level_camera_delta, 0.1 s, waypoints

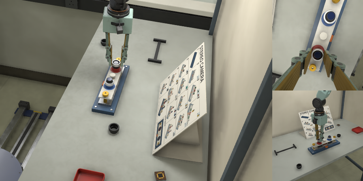R -18 929 1227, 0 100 0, -100 0 1, 38. Base. Camera 1851, 5 67 74, 100 -8 0

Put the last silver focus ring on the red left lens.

R500503500500500500462 B500500500
